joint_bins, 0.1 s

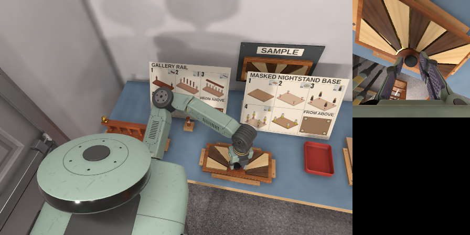R joints 0 110 78 119 67 90 -143, 403 -357 69, 0 0 -100, 37 -93 0, 39. Torso joints 610. Base. Camera -42 -269 1047, 56 19 -81, 17 -98 -12

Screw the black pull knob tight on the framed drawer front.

128 127 127 128 128 129 123 83 127 128 128 128
